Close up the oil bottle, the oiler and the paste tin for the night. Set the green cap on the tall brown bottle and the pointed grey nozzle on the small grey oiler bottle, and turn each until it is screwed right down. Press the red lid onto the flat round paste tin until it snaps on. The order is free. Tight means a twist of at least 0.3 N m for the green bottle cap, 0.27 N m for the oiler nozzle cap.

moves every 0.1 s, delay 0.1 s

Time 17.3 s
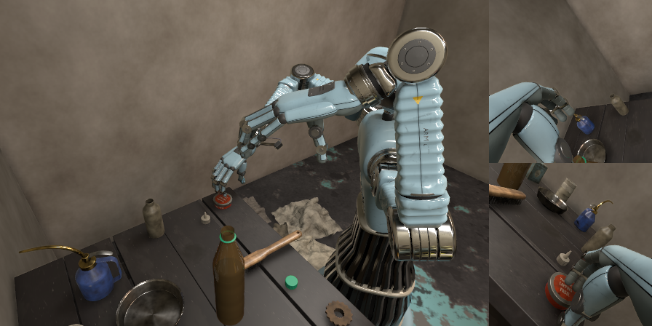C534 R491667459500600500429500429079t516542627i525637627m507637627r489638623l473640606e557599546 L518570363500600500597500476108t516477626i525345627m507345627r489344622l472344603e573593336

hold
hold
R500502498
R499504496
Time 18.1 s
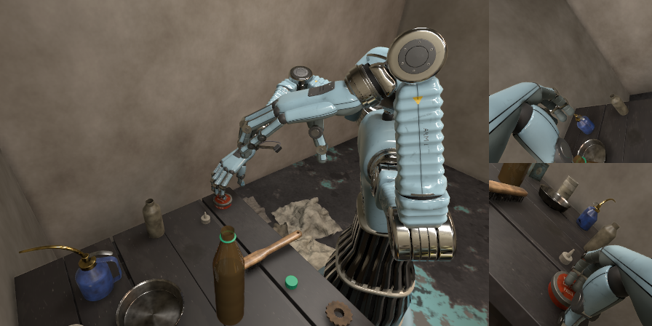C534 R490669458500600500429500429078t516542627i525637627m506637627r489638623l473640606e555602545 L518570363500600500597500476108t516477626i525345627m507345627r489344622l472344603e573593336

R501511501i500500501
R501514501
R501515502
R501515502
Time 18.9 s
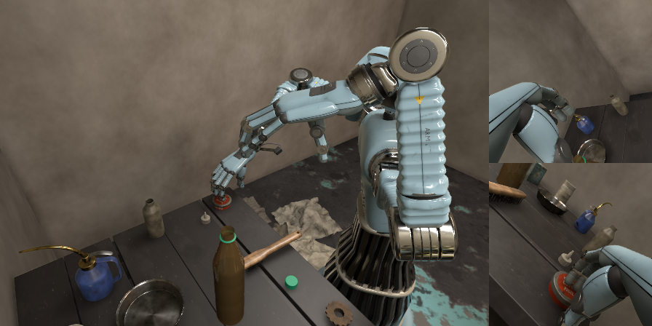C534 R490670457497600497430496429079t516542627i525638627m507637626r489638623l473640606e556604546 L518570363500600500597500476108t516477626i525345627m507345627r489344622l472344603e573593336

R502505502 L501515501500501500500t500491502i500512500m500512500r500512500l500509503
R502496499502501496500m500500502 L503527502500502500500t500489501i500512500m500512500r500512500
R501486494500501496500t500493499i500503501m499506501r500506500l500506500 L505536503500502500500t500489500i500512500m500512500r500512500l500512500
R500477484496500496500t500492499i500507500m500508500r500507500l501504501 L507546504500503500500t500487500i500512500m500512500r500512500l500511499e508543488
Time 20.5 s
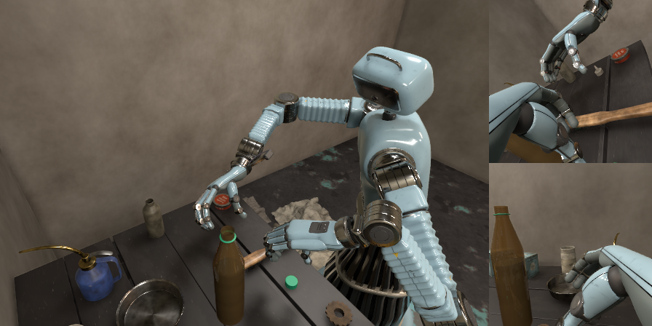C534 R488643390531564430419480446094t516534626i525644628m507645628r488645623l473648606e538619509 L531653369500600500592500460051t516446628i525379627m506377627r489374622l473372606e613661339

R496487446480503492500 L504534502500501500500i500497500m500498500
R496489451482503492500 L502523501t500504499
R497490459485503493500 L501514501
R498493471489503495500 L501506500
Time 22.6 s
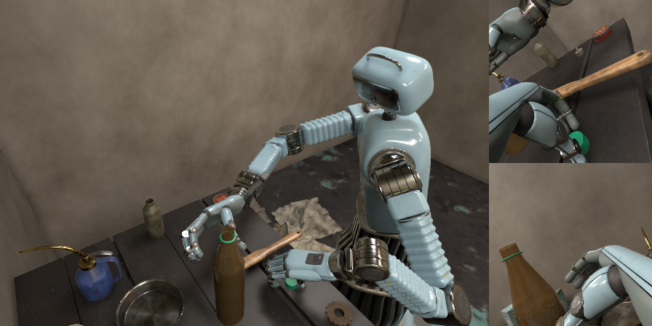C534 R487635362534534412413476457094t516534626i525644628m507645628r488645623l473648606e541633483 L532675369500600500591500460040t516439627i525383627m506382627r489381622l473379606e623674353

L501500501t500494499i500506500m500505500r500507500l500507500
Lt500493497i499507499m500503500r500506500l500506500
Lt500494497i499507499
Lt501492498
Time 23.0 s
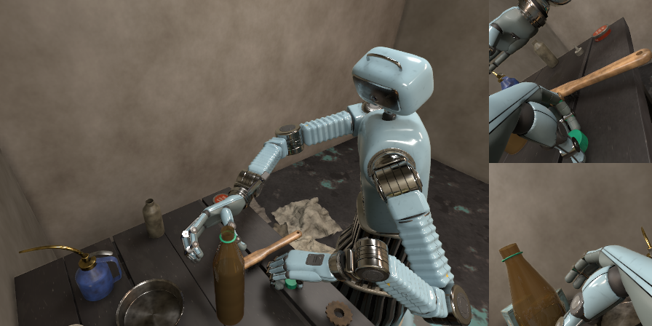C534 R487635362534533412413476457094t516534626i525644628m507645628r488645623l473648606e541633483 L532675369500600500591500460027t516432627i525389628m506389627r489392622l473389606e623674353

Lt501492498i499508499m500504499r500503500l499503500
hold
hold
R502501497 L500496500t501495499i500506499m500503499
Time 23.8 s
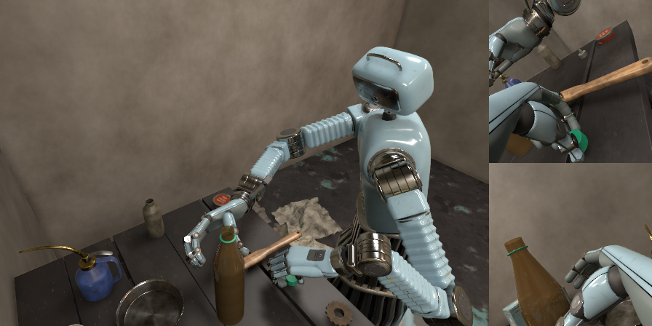C534 R489636357534534412413476457094t516534626i525644628m507645628r488645623l473648606e543635478 L532667369500600500593500462026t516432626i525389628m506389627r489395622l472393606e621670348

R512505478e509510479 L505454492500492500500t501491499i499509498
R511504481e508508482 L505447491500490501500t501490499
R510503485t500506501i500494500m500494500r500495500l500494500e506505487 L505443490500488500500m500505499
R507502491t500512501i500488500m500488500r500489500l500488500e504504491 L506442490500488500500t501492498
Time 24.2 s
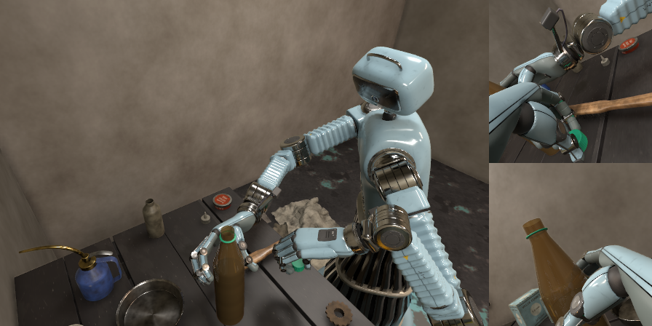C534 R494638348534534412413476457092t516535627i525643628m507644627r488644623l473647606e546638471 L534645365500600499597500476025t516430627i525389628m506389627r489395622l472393606e615656336

R505501495t500512501i500488500m500488500r500488500l500488500e503503495 L506442489499488500500
R502500498t500512501i500488500m500488500r500488500l500489499e501501498 L505443489499487500500t501495498i499507499m500503499e495441480
Rt500512500i500488500m500488500r500488500l500489500e500499499 L501444490500486500500t501497498i499505499e497438484
Rt500502500i500499500m500501500r500495500l500496500 L492449491500484500500t501498499i499504500m500501500e495439489
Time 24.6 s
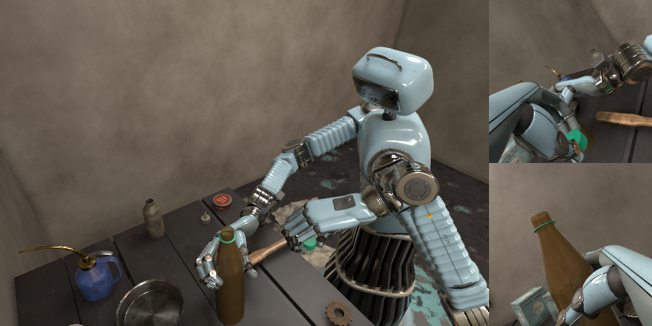C534 R495639347534533412413476457065t516548628i525630627m506629628r489630623l473630606e546639469 L536621360500600499600500496025t516432627i525390627m506390627r489395622l472393606e611632327

Rt500505501i500498501m500502500r500499500 L480455491499481500500i500503500e486441493
Rt500509501i499495501m500501500r500498500 L467462492499478500500t500498499
Rt500511500i499492500m500498499r500498500 L457468492499476501500t500498499
Rt500511500i499490500m500496500l500499500 L451472492498474501500i500502500
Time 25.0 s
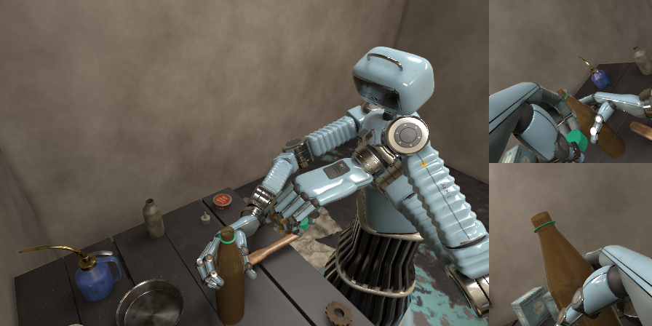C534 R495639347534533412413476457062t516551629i524630628m506630627r488630623l473630606e546639469 L523604356500600498596500527027t516433627i525390627m506390627r489395622l472393606e599608326

R501500500i500490500m500495500l500498500 L448473492498473501500m500500499
Ri500490500 L446474492498473501500t500498500
Rr500497500 L449476492498474500500
L464483494498480501500m500500501
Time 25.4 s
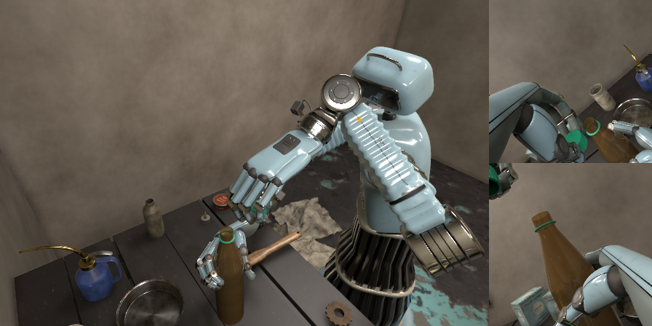C534 R495639347534533412413476457059t516553629i525629628m507629628r488630623l473628606e546639469 L501593353502600497579500562027t516433627i525390628m506389626r489395622l472393606e575591336

L478491497498487501500t500499499
R501499500 L486494497498490501500e487489513
L487494497498491501500e491488511
L487492497499490501500i499501500e491487512
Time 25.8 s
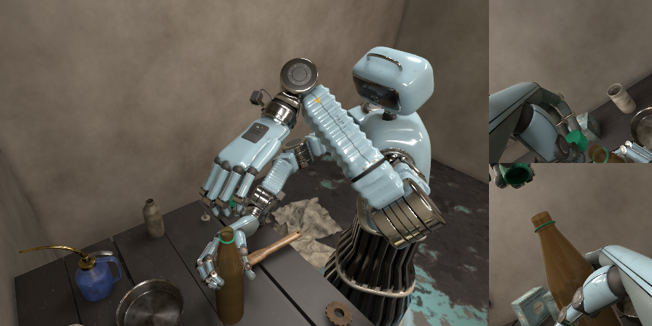C534 R495639347534534412413476457059t516553629i525629627m507629628r488630623l473628606e546639469 L493589352502600496567501574028t516434627i525390628m506389628r489395622l472393606e567585342

L487494497500490501500e490486514
L489501497500486501500e492485515
L493507498501481502500e494482516
L501515498501480502500e500484512
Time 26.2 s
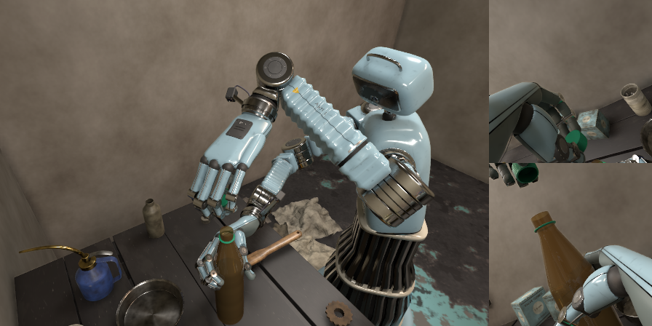C534 R495639347534534412413476457059t516553629i525629627m507629628r488630623l473628606e546639470 L488590351502600498549501587028t516434627i525390628m506389628r489395622l472393606e563578349

L510521498502483502500e506489504
L512520499502488501500e507495499
L508514499501493500500e504498499
L504507500
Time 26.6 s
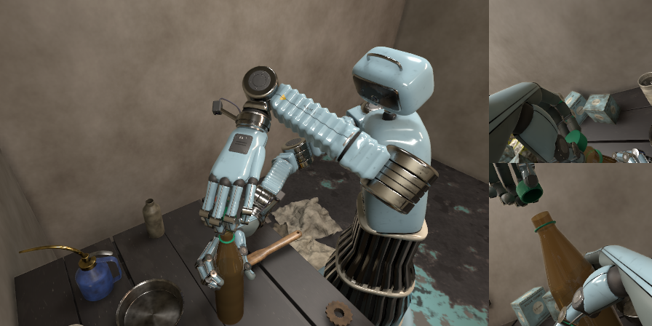C534 R495639347534533412413476457059t516553629i525629627m507629628r488630623l473628606e546639470 L491597350500600500531500595028t516434627i525390628m506389628r489395622l472393606e565575350

L502502501
R501499500
hold
hold
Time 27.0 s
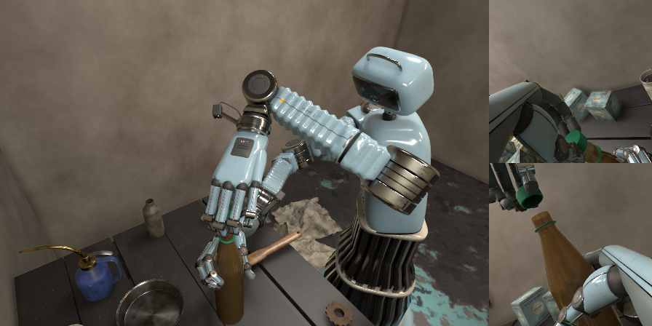C534 R495639347534534412413476457059t516553629i525629627m507629628r488630623l473628606e546639470 L492598350501600500531500595028t516434627i525390628m506389628r489395622l472393606e565575349

hold
hold
L501499501
hold
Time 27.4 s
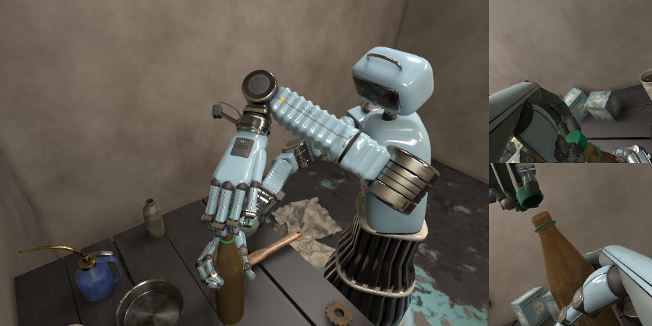C534 R495639347534533412413476457059t516553629i525629627m507629628r488630623l473628606e546639469 L492598350501600500531500595028t516434627i525390628m506389628r489395622l472393606e565575350

hold
R500498501 L500501501498500501500
L500504501497500501500
L500506501496499502500e502498500
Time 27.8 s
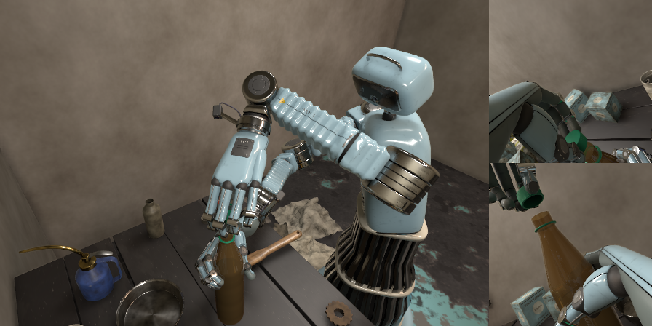C534 R495639347534533412413476457059t516553629i525629627m507629628r488630623l473628606e546639470 L492599350500600498531502595028t516434627i525390628m506389628r489395622l472393606e565576349

L500507501495499502500e502496502
R501499501 L500507501496496501500e500494505
L500507501498493500500e497492509
L500505501499490500500e495487515
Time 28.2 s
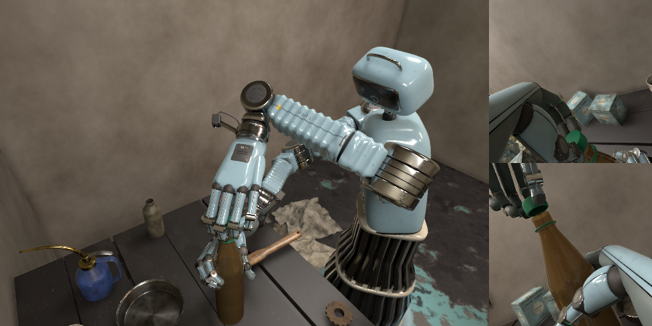C534 R495639347534533412413476457059t516553629i525629627m507629628r488630623l473628606e546639470 L491602350498600492525508596028t516434627i525390628m506389628r489395622l472393606e565573352

L500504500500488500500e495485518
L500503500502487500500e494485520
L501503500502487500500
L501503500503487500500
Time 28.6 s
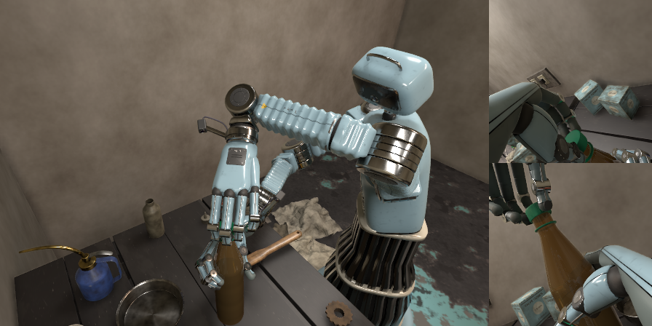C534 R495639347534533412413476457059t516553629i525629627m507629628r488630623l473628606e546639470 L491604350500600494507506600028t516434627i525390628m506389628r489395622l472393606e562567360

L500503500504487500500
L500503500504490500500
L501502500503493500500
hold
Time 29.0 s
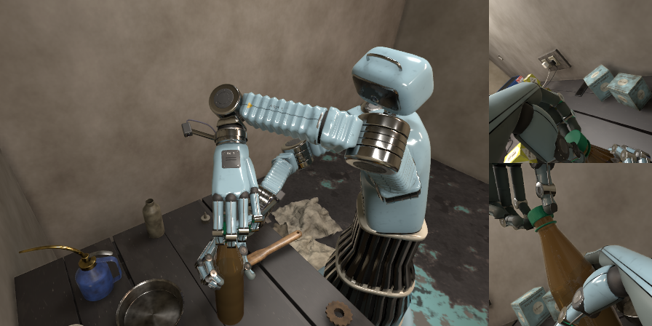C534 R495639347534533412413476457059t516553629i525629627m507629628r488630623l473628606e546639470 L491606350501600499491501600028t516434627i525390628m506389628r489395622l472393606e559567364

L501501500501499500500
hold
hold
L500501501498500502500
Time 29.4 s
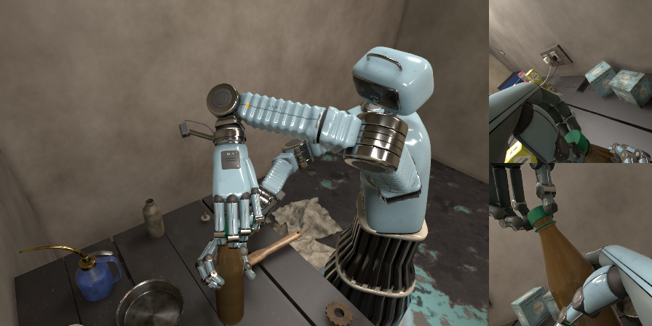C534 R495639347534533412413476457059t516553629i525629627m507629628r488630623l473628606e546639470 L491606350501600500490500599028t516434626i525390628m506389627r489395622l472393606e558567364

L501501501496500503500
L502501501495500504500
L502501500495502504500
L501501500497512502500
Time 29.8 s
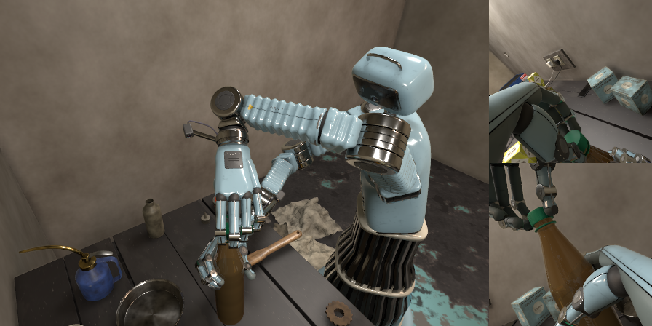C534 R495639347534533412413476457059t516553629i525629627m507629628r488630623l473628606e546639470 L491606350495600493490506599028t516434626i525390627m506389627r489395622l472393606e560567363

L501500499499524500500
L502501498500533500500
L501501499501539500500
L500501501500542500500
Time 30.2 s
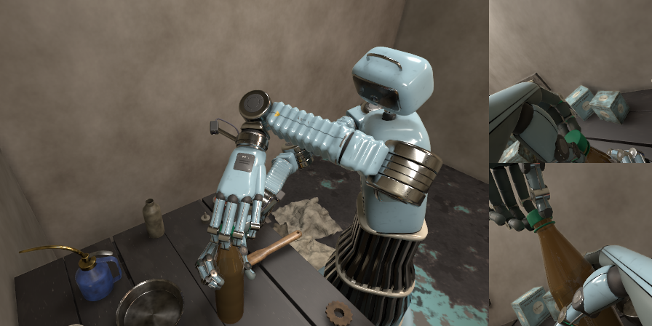C534 R495639347534534412413476457059t516553629i525629627m507629628r488630623l473628606e546639470 L492606349492600496535507593028t516434627i525390628m506389628r489395622l472393606e569579344

L499502502500542500500
L499502502500542500500e495584477
Re500499500 L500502500500545499500e509562486
R502499499 L502501498499549500500e513550491
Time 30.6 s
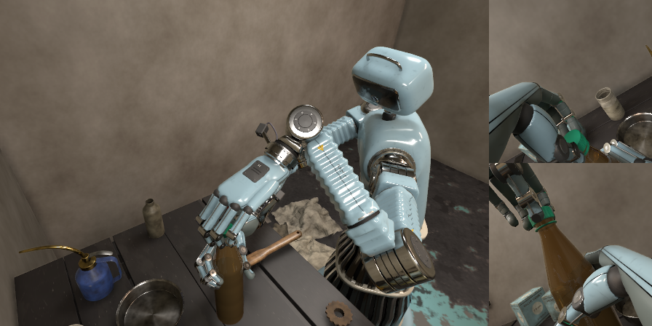C534 R495639347534533412413476457059t516553629i525629627m507629628r488630623l473628606e546639470 L491606350492600502585506553028t516433626i525390628m506389628r489395622l472393606e569613332

L502501498500551500500
R501499500 L501501499500552500500
L500501500500553501500
L500501500500552501500
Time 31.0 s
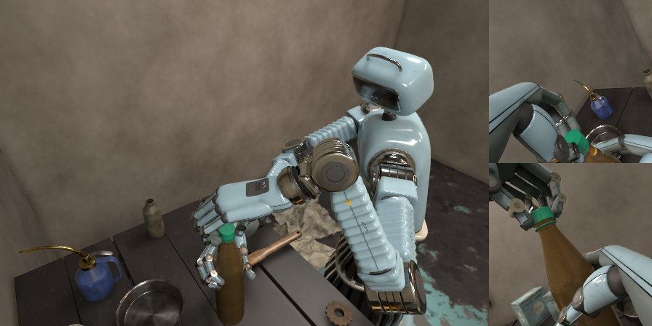C534 R495639347534533412413476457059t516553629i525629627m507629628r488630623l473628606e546639470 L492606350495600507597506479028t516433626i525390628m506389628r489395622l472393606e569625332

L500501500500546500500
L500501500500540500500
R500499501 L500501501500536501500
L500501500500528501500e489468509
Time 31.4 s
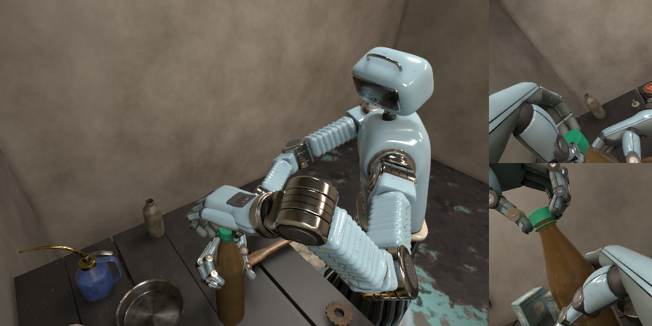C534 R495639347534533412413476457059t516552629i525629627m507629628r488630623l473628606e546639470 L492607350500600509566506425028t516433626i525390628m506389628r489395622l472393606e563613335

L500501499500519500500
L500501499500516500500
R500499501 L500500500500512501500t499507503e485486509
L500500500500506500500t500500501i500501500
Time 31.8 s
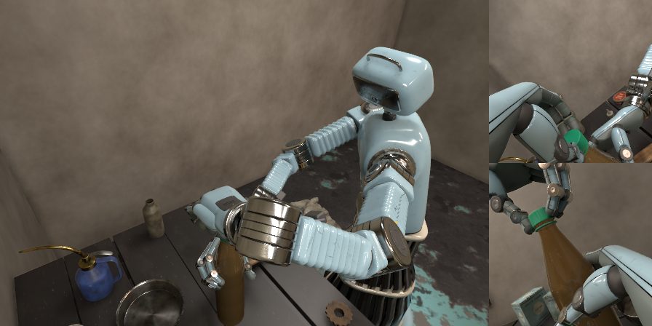C534 R495639347534533412413476457059t516552629i525629627m507629628r488630623l473628606e546639469 L491607350502600509545507411029t516435627i525390628m506389628r489395622l472393606e557604339

Lt500501499i500498500m500498500r500498500l500498500
Lt501500500i500495500m500495500r500495500l500495500
Lt500510500i500490500m500490500r500487500l500488500
Lt500507500i500491500m500493500l500489500
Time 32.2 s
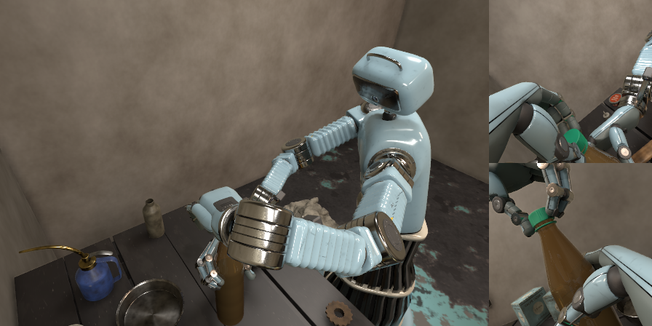C534 R495639347534533412413476457059t516552629i525629627m507629628r488630623l473628606e546639470 L492607349503600509544507411038t516440629i525385628m506385628r489390623l472387606e556603340

Lt501499498i500497500m500498500l500492500
Lt501496499i500502500
Rt502508499m499497500r501497500
hold
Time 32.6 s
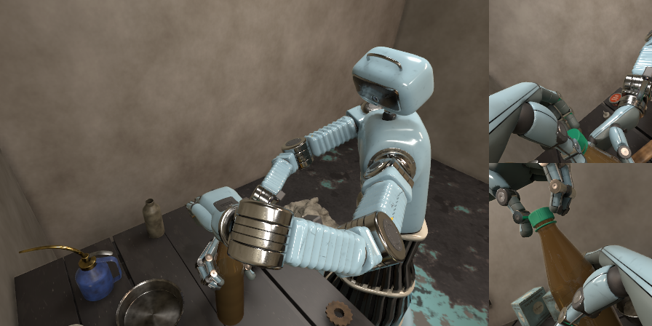C534 R495639347534533412413476457059t516552629i525629627m507629628r488630623l473628606e546639470 L492607349503600509544507411041t516440627i525382628m506382628r489382622l472380606e556603340

L501500501500498501500
L501500501500492500500e516506491
L501499501500487500500
L501498501500485500500
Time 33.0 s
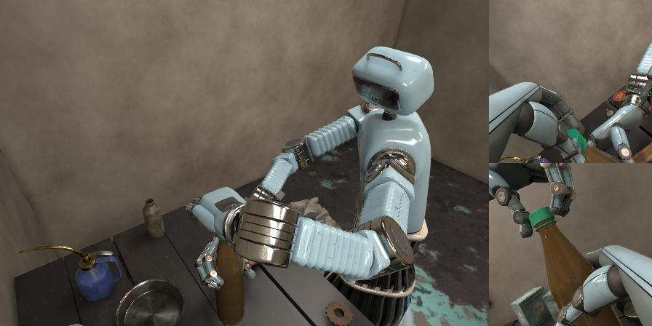C534 R495639347534533412413476457061t517551628i525629627m506629628r489630623l473628606e546639470 L491607350502600509553507416041t516440627i525383628m506382628r489382622l472379606e562606336

L501499502500481500500e514526490
L501500501500475500500
L501499500500470500500
L502498500500465501500e511532495
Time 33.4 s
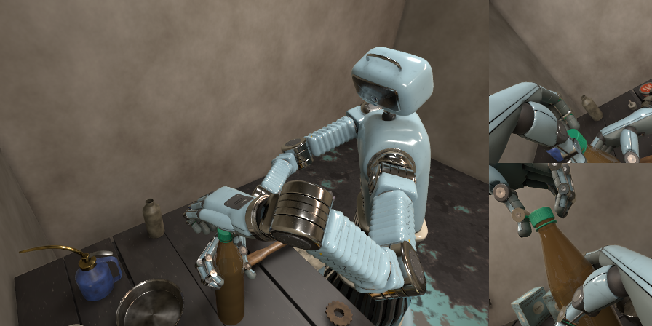C534 R495639347534533412413476457061t517551628i525629627m506629628r489630623l473628606e546639470 L491607350499600508580506440040t516440627i525383628m506382628r489382622l472379606e568617332

L502498501500457501500
L501498501500450500500
L501498502500448500500
L501498503500449500500
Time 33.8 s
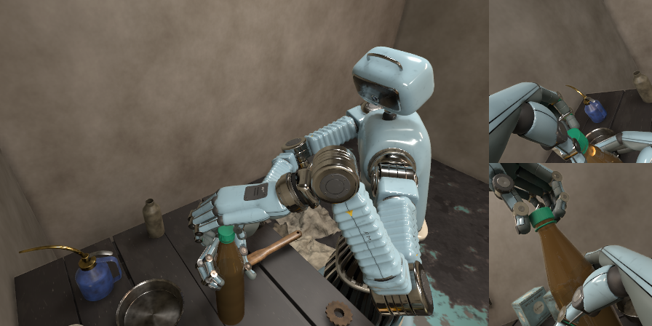C534 R495639347534533412413476457061t517551628i525629627m506629628r489630623l473628606e546639470 L491607349493600505599507508040t516440627i525383628m506382628r489382622l472379606e573623330

L501499503500449500500
L500499503500448500500
L500499502500448500500
L500499501500448499500
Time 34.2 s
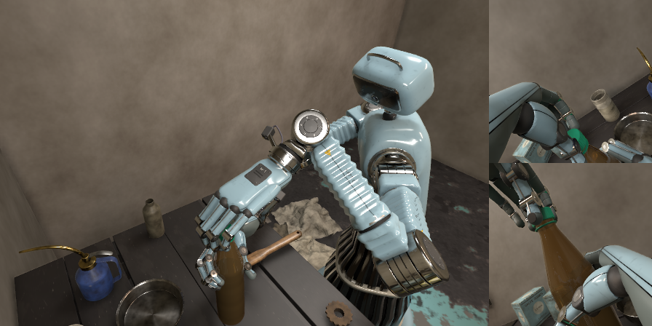C534 R495639347534533412413476457061t517551628i525629627m506629628r489630623l473628606e546639470 L491607350491600499565506575040t516440627i525383628m506382628r489382622l472379606e571599334

L500499501500448499500
L501498501499452500500e479427563
L501497502499461501500
L500497501499473501500t500501500i500509500m500510500r500509500l500510500
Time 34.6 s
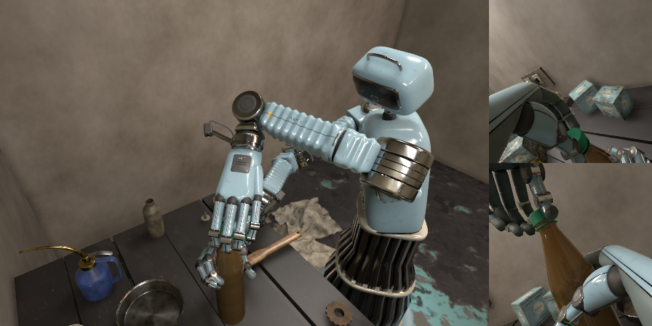C534 R495639347534533412413476457061t517551628i525629627m506629628r489630623l473628606e546639470 L491607350495600494500506600041t516440627i525383628m506382628r489382622l472379606e562569358

L500498501499488501500t500497500i500502500m500501500r500506500l500506500
Lt500495499i500502499m500501499l500505500
Lt500493499i500501499m500499499r500502500l500502500
L500500500500500500500t500494499
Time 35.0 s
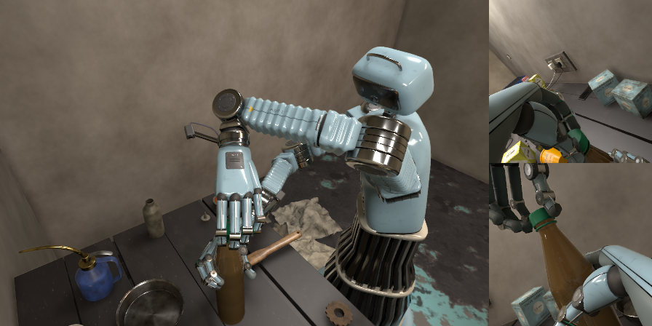C534 R495639347534533412413476457061t517551628i525629627m506629628r489629623l473628606e546639470 L491607349495600492489507599033t516436627i525387627m506385627r489389623l472386606e559567363

Lt500494500i500504500m500503500r500503500l500503500
Rt499509500m501497500 L501499501500505500500t500494499i500505500m500503500r500503500
L501499500500515500500t500494499m500503500r500503500l500502500
L502499498501526500500t501492499i499508500m500505500r500504500l500504500e525513466
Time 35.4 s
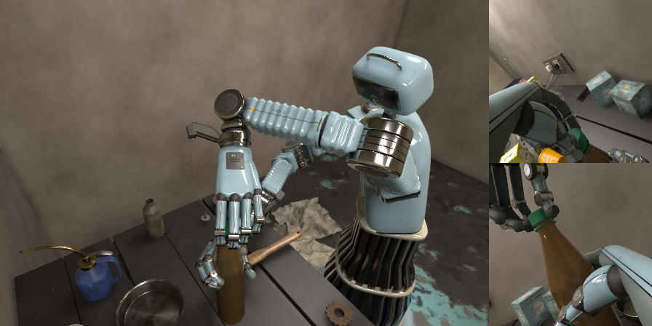C534 R495639347534534412413477457060t517552628i525629627m506629628r489629623l473628606e546639470 L491607350494600493499507600028t516433626i525389627m506388627r489392623l472389606e562568359

L502499498501536500500i499508499
L501500500500542500500t501491499
L499500502500544500500i499508498e502590449
L499500503500543500500t501491498i499509498e494592467
